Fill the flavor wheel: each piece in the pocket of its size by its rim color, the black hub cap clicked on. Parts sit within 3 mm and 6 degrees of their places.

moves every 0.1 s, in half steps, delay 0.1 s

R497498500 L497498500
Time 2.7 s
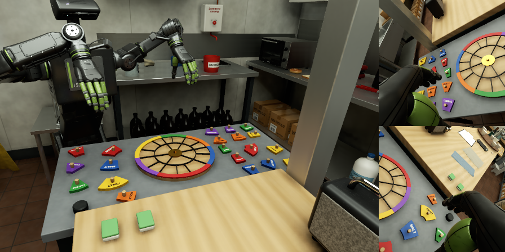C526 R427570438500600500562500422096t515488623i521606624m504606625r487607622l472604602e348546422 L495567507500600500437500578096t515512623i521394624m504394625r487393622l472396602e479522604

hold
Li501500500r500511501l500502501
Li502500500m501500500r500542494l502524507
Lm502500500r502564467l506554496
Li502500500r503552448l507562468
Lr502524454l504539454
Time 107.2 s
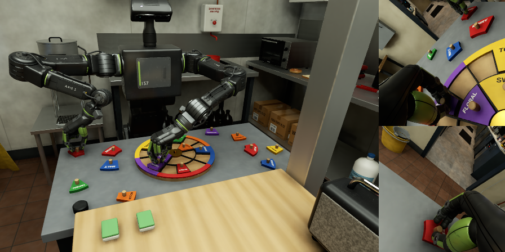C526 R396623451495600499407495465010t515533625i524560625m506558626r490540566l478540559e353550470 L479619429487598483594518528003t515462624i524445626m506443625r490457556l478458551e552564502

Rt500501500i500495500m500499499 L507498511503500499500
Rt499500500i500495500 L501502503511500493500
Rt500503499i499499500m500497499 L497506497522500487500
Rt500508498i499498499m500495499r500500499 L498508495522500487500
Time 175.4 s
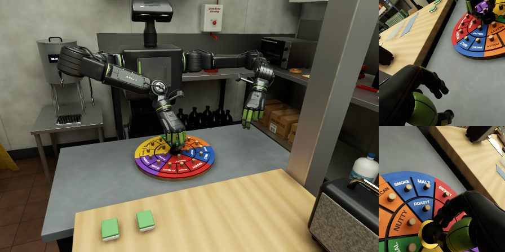C526 R492617450500600498565498424012t515535624i524563625m506561625r490540566l478539559e407541452 L566604477498600495542506591028t515474624i523432625m506432625r490460566l479461559e587556574

R495524502t500493501
R495528502t501493502
R496530500t501492502
Rt502493502m500499499
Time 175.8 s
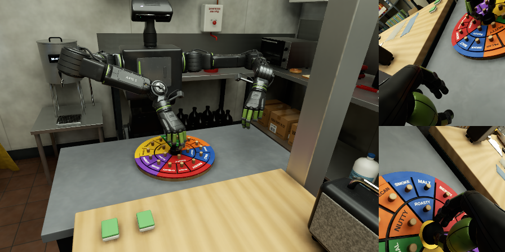C526 R493617450500600498565498424013t513534623i524563625m506563625r490540566l479539560e407542452 L566604477498600494542506591028t515474624i523432625m506432625r490460566l479461559e587556574

Rt502499501i499498500m500497499r500500499l500500499
Rt502505499i499496499m500495498r500500497l500500497
R493526502t503507499i499495499m500495498r500500498l501500498
R493516502t502501500i500501499m500500499e504504500
R494504500t502490502i500511501m500508500r500500501l500500501e502496501
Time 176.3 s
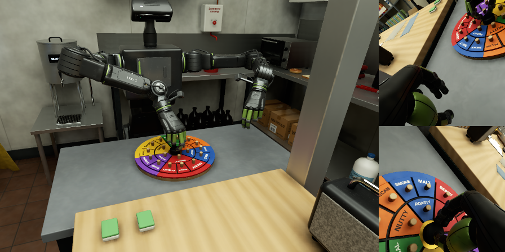C526 R492618451500600498565498424011t514535622i523559624m506563625r490540564l479539557e407541452 L566604477498600495542506591028t515474624i523432625m506432625r490460566l479461559e587556574

R494498500t501482502i500517501m500513500r500500502l500500502e499494502
R496490500t501480502m500513501 Le499494497
Rt500482501
R497492503t500493500
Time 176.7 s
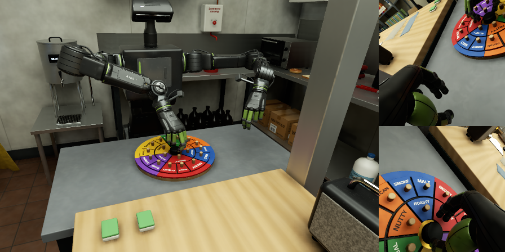C526 R492616450500600498565499424044t515517624i523576625m506576625r490540566l479539559e407539452 L566604476498600495542506591028t515474624i523432625m506432625r490460566l479461559e587555574

Rt500499500
R497502501t500502500
R498512499
R497520501
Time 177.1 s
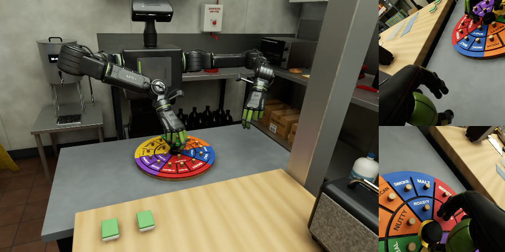C526 R492617450500600498565499424046t515516624i523576625m506577625r490540566l479539559e407540452 L566604477498600495542506591028t515474624i523432625m506432625r490460566l479461559e587555574

R497520501
R497514501
R497508501
hold
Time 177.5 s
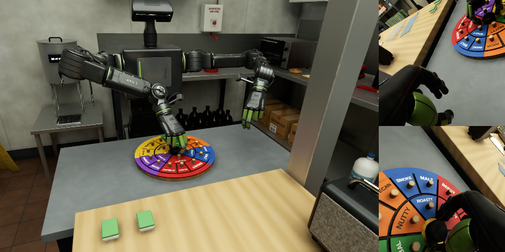C526 R492621451500600498565499424045t515516624i523576625m507576625r490540566l479539559e407543451 L566604477498600495542506591028t515474624i523432625m506432625r490460566l479461559e587555574

hold
hold
Rt500505500i500495500m500495500
R496502499
hold
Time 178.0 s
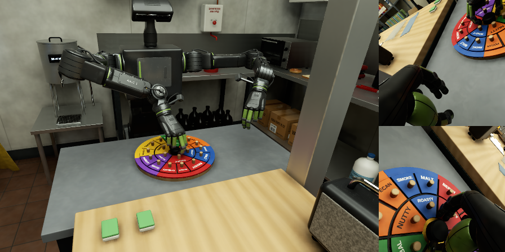C526 R492621451500600498566498425040t515518624i523573625m507573625r490540566l479539559e407543451 L566604477498600495542506591028t515474624i523432625m506432625r490460566l479461559e587555574

Rt500499500i500495500m500495500
Rm500495500
R498500499i500495500m500495500
Ri500495500m500495500
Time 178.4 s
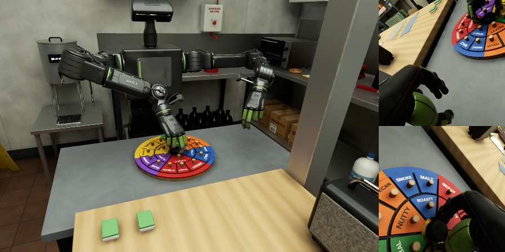C526 R492621450500600498565499424037t516517624i523569625m507569625r490540566l479539559e407543451 L566604477498600495542506591028t515474624i523432625m506432625r490460566l479461559e587555574

R497496503i500495500m499500500
R497494503i500494500
R497490503t500504500i500498499m500497499
Rt500506500i500498499m500496499r500500498l500500498
